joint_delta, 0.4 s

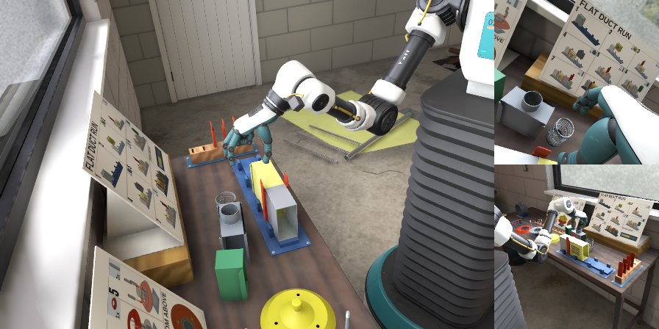R joints 37 6 92 -13 -84 31, 610 -323 990, 20 2 -98, 81 -56 15, 69, tips 15 5 124, 24 88 125, 6 89 125, -10 40 66, -21 39 59. Torso joints 353. Base. Camera 1105 318 1521, -50 -66 -56, -75 65 -10

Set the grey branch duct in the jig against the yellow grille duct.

R499507499508501502501t500500500i500500500m500500500r500500500l500500499 B581576384
